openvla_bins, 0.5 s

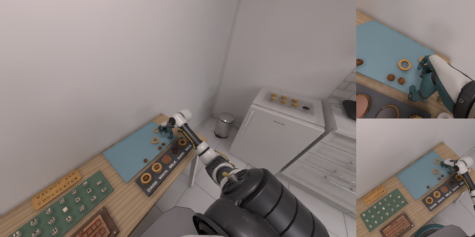R -88 118 793, -16 86 48, -76 -42 49, 34, tips 16 13 110, 16 80 111, 7 43 74, -10 40 66, -22 39 59. Base. Camera 661, 1 -76 -65

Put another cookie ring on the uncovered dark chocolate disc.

84 94 178 127 138 136 91 128 128 128 128 128 128 128 128 128 128 129 129 128 128 128 128 128 128
